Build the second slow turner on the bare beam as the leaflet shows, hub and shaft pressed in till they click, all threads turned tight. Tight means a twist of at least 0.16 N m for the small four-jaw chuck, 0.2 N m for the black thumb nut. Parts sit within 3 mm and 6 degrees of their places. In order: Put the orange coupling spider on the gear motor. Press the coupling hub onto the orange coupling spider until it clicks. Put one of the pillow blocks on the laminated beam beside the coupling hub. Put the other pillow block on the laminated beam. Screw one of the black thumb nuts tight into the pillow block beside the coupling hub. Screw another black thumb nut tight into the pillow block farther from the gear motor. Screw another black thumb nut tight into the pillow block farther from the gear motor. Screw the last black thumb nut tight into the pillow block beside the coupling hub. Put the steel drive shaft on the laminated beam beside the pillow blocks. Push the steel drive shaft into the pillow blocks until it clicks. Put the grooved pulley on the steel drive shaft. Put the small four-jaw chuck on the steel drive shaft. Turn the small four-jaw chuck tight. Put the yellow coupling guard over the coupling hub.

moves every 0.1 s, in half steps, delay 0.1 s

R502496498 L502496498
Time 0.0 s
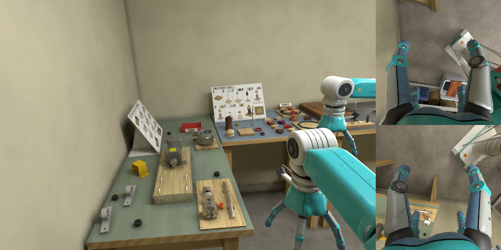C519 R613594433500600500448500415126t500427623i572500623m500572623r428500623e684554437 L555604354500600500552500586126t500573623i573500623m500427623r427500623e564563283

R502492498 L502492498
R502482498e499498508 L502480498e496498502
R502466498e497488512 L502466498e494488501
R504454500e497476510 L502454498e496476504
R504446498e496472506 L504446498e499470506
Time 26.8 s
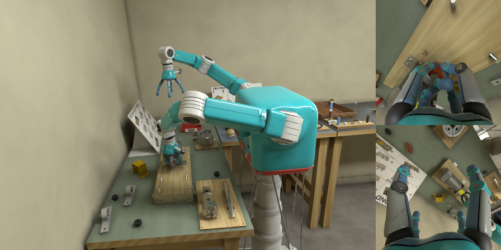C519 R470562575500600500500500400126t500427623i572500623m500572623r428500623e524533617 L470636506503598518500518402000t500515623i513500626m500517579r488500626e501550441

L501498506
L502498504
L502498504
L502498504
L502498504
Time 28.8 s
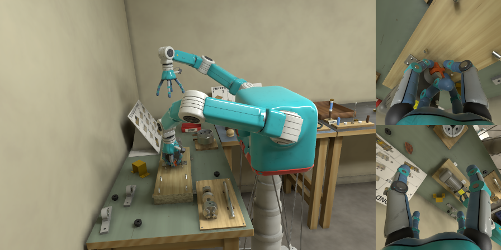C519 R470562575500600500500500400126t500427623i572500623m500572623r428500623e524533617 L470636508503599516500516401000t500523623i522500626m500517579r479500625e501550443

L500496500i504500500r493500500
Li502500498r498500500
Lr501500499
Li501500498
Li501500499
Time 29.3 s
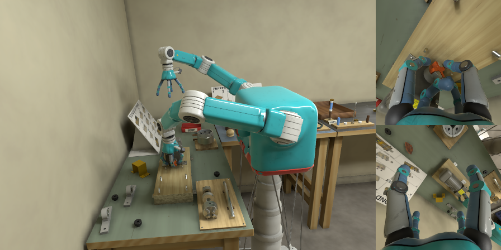C519 R470562575500600500500500400126t500427623i572500623m500572623r428500623e524533617 L470636508503599516500516401000t500523623i529500625m500517579r470500624e501550444

Li501500499
L504494498
L507482489500502500500
L512470473500506500500
L530472452500516502500
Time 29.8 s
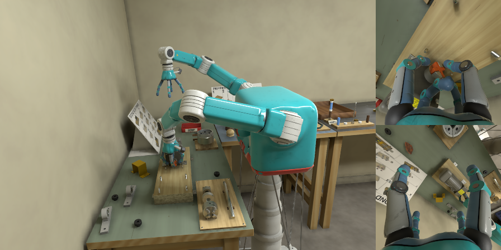C519 R470562575500600500500500400126t500427623i572500623m500572623r428500623e524533617 L470636508503599516500516401000t500523623i529500623m500517579r470500624e501549442

L550482436497526506500
L565494423497536508500
L573502416497542508500
L580504410497544506500
L580504412497544506500
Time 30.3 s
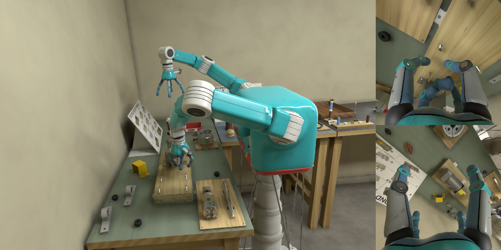C519 R470562575500600500500500400126t500427623i572500623m500572623r428500623e524533617 L484632490502599514473514405000t500523623i530500623m500517579r470500624e505539426

L580504414497544508500
L577506416495542508500
L566512427496536506500
L553518444498528504500
L533524467500518502500
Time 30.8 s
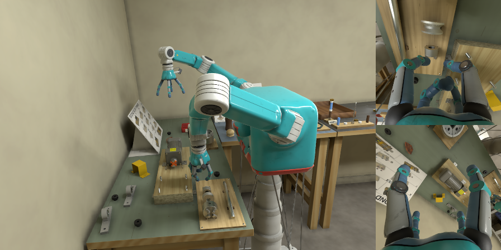C519 R471562575500600500500500400126t500427623i572500623m500572623r428500623e524533617 L504634467500599511438509422000t500523623i530500623m500517579r470500624e514533408

L515528487
L504518498498502500500
hold
hold
hold
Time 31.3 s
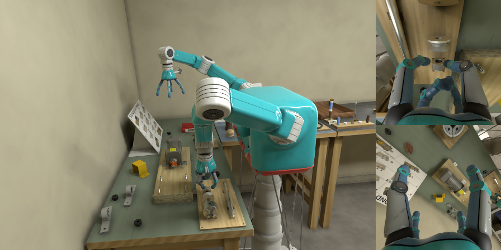C519 R470562575500600500500500400126t500427623i572500623m500572623r428500623e524533617 L508639463500599510431508428000t500523623i530500623m500517579r470500624e513535406

Lt500492500i487500501m500497512r487500500
Lm500494516
Li487500500m500490518
Lm500487517r495500499
Li496500499m500486516
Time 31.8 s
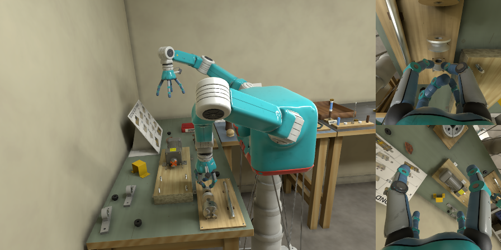C519 R470562575500600500500500400126t500427623i572500623m500572623r428500623e524533617 L508639463500599510431507428000t500516623i520500625m500514591r461500624e513535406

Lm500484515
Lm500482513r499500500
Lm500480512
Lm500479510
Lm500478508
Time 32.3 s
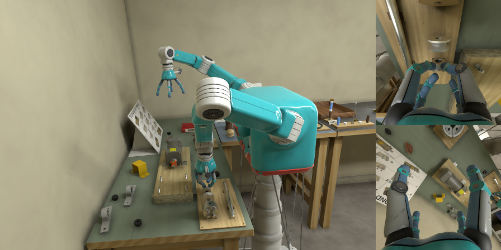C519 R470562575500600500500500400126t500427623i572500623m500572623r428500623e524533617 L508639463500599510431507428010t500515623i515500624m500491614r457500623e513535406

Lm500480504
Lm500482501
L502500500m500488500
L502514500
L502532502
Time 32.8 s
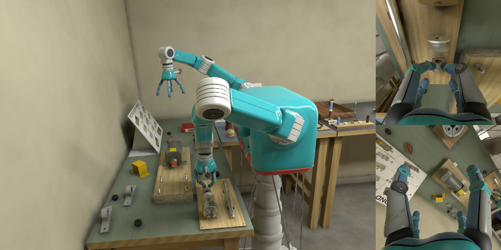C519 R470562575500600500500500400126t500427623i572500623m500572623r428500623e524533617 L508640463500599510431507428042t500515623i515500624m500460623r457500623e513535406

L500542504
L499542506502498502500e476530518
L502534504e483530511
L502524502e488528501
Le494520497
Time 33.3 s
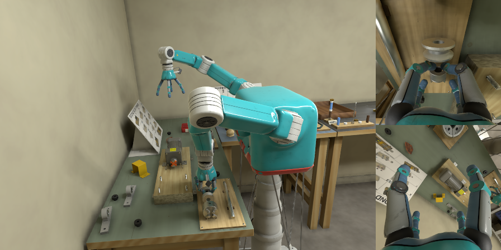C519 R470562575500600500500500400126t500427623i572500623m500572623r428500623e524533617 L508649464499599511432508427044t500515623i515500624m500458623r457500623e508543409

L500500500
L502498500
hold
Lt500493500i492500500m500509500r510500500
Lm500515501r515500501
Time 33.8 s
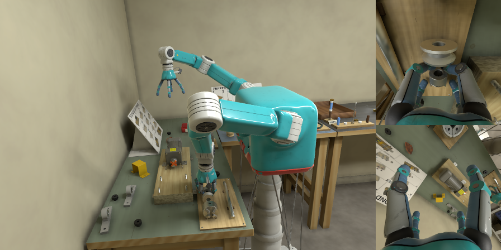C519 R470562575500600500500500400126t500427623i572500623m500572623r428500623e524533617 L508652464499599511432508427044t500515623i515500624m500458623r457500623e507545409

Lm500515501r515500501
Lm500515500r515500500
Li496500498m500517498r516500498
Lt500499499i495500497m500518496r518500497
Lt500498498i493500496
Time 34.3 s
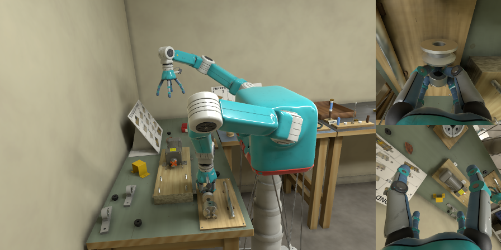C519 R470562575500600500500500400126t500427623i572500623m500572623r428500623e524533617 L508652464499599511432508427026t500509624i509500624m500469625r469500625e507545409

Li491500495m500516496
Li491500495
Lt500499500i490500495r516500495
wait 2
L502476500
L500452502
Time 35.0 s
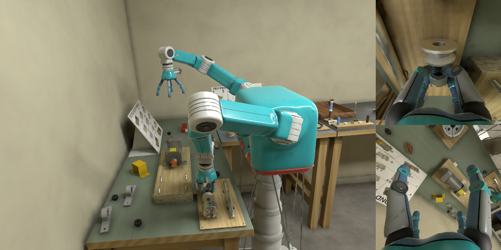C519 R470562575500600500500500400126t500427623i572500623m500572623r428500623e524533617 L508651464499599511432508427025t500508623i507500623m500470626r470500626e507545409

L493428507
L485416517
L461420537500496500500
L435436559500492498500
L419462573500492498500
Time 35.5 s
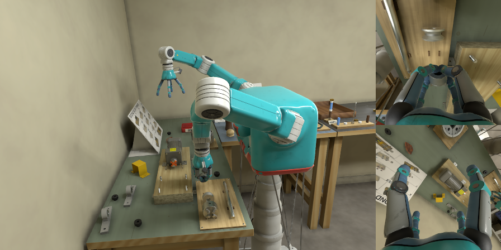C519 R471562574500600500500500400126t500427623i572500623m500572623r428500623e524533617 L503634468499599511433507426025t500508623i507500623m500470626r471500626e513534407

L413484579500490500500
L411496579500490500500
L415500577500490500500
L430512564500492500500
L448524548500494502500
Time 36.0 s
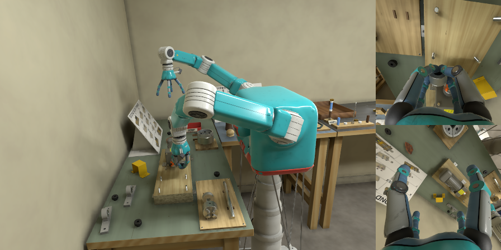C519 R470562575500600500500500400126t500427623i572500623m500572623r428500623e524533617 L480630489499599510440508421025t500508623i507500623m500470626r471500626e505541425

L471530530
L491528515
L500518504
L502504500
hold
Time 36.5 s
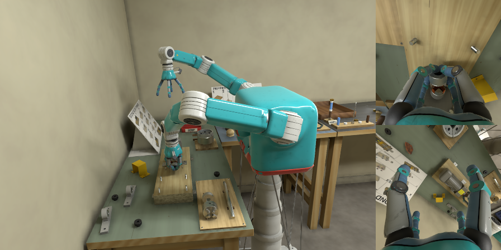C519 R470562575500600500500500400126t500427623i572500623m500572623r428500623e524533617 L472637496498599510442507419025t500508623i507500623m500470626r471500626e501548433

hold
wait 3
L502496502500498500500
L503498506498492498500
L505498510496490498500
L503498512496492498500
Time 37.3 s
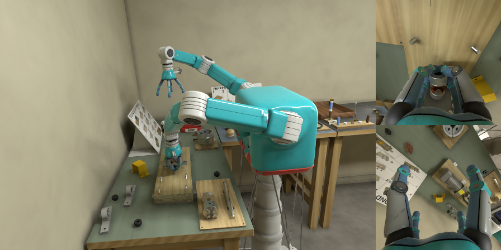C519 R470562575500600500500500400126t500427623i572500623m500572623r428500623e524533617 L472637497498600510444507418025t500508623i507500623m500470626r471500626e501548434

L501498510
L501498508500498500500
L501496508
L501496508
L498496504
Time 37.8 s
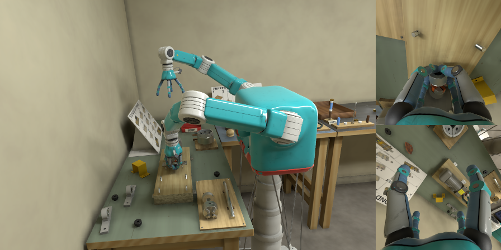C519 R470562575500600500500500400126t500427623i572500623m500572623r428500623e524533617 L472637499499600508447506415025t500508623i507500623m500470626r471500626e501549437

L496496500500502500500
L496496500500506500500
L496496500500510500500
L496498502500514500500
L496496502500516500500
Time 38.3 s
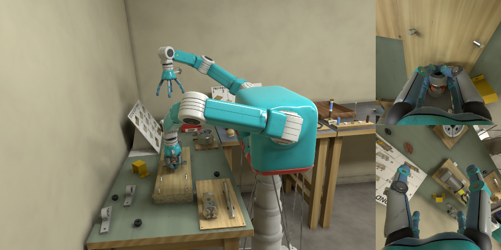C519 R470562575500600500500500400126t500427623i572500623m500572623r428500623e524533617 L471637500499600508445506417025t500508623i507500623m500470626r471500626e500550438

L496496504500516500500
L498496504500514500500
L499496506502510500500
L501496506502506500500
L503496506500504500500
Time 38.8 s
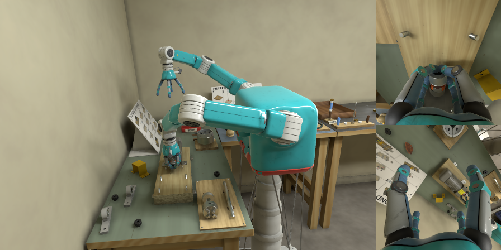C519 R470562575500600500500500400126t500427623i572500623m500572623r428500623e524533617 L470637501501600508433507426025t500508623i507500623m500470627r471500626e500552438

L503496506
hold
L502494504
hold
L501494506
